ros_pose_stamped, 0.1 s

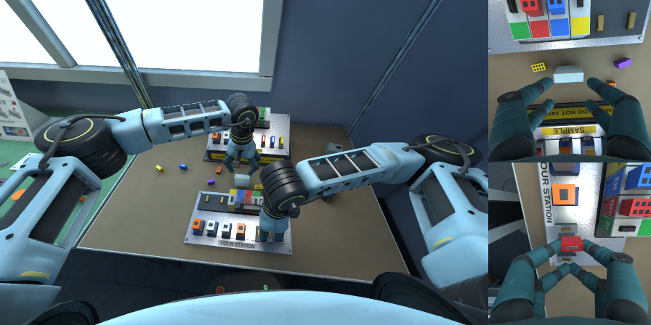R 267 -86 86, 0 -2 -100, 99 -17 0, 21, tips 19 -16 131, 19 22 132, -19 5 127, -19 -5 127. L 467 -23 99, -1 0 -100, 25 97 0, 46, tips 19 31 131, 19 -31 131, -19 -31 131, -19 32 131. Base. Camera 130 -6 550, 62 -5 -78, -7 -100 0
right_pose: {position: {x: 0.2665, y: -0.0865, z: 0.0861}, orientation: {x: 0.763, y: 0.646, z: -0.007, w: 0.006}}
right_gripper: {position: 0.0210}
right_thumb: {thumb_x: 0.0186, thumb_y: -0.0156, thumb_z: 0.1306}
right_index: {index_x: 0.0186, index_y: 0.0216, index_z: 0.1316}
right_middle: {middle_x: -0.0186, middle_y: 0.0048, middle_z: 0.1275}
right_ring: {ring_x: -0.0186, ring_y: -0.0050, ring_z: 0.1273}
left_pose: {position: {x: 0.4671, y: -0.0230, z: 0.0987}, orientation: {x: -0.126, y: -0.992, z: -0.001, w: 0.004}}
left_gripper: {position: 0.0462}
left_thumb: {thumb_x: 0.0188, thumb_y: 0.0315, thumb_z: 0.1312}
left_index: {index_x: 0.0186, index_y: -0.0309, index_z: 0.1311}
left_middle: {middle_x: -0.0186, middle_y: -0.0314, middle_z: 0.1310}
left_ring: {ring_x: -0.0186, ring_y: 0.0315, ring_z: 0.1308}
base: {forward: 0.0000, left: 0.0000, turn_left: 0.000}

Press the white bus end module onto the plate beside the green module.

right_pose: {position: {x: 0.2588, y: -0.0768, z: 0.0690}, orientation: {x: 0.764, y: 0.645, z: -0.004, w: 0.001}}
right_gripper: {position: 0.0060}
right_thumb: {thumb_x: 0.0185, thumb_y: 0.0104, thumb_z: 0.1176}
right_index: {index_x: 0.0186, index_y: -0.0202, index_z: 0.1071}
right_middle: {middle_x: -0.0186, middle_y: -0.0209, middle_z: 0.1085}
right_ring: {ring_x: -0.0186, ring_y: 0.0206, ring_z: 0.1084}
left_pose: {position: {x: 0.4751, y: -0.0251, z: 0.0949}, orientation: {x: -0.095, y: -0.996, z: -0.002, w: 0.001}}
left_gripper: {position: 0.0461}
left_thumb: {thumb_x: 0.0188, thumb_y: 0.0320, thumb_z: 0.1307}
left_index: {index_x: 0.0186, index_y: -0.0307, index_z: 0.1311}
left_middle: {middle_x: -0.0186, middle_y: -0.0318, middle_z: 0.1310}
left_ring: {ring_x: -0.0186, ring_y: 0.0319, ring_z: 0.1308}
base: {forward: 0.0001, left: 0.0001, turn_left: 0.000}
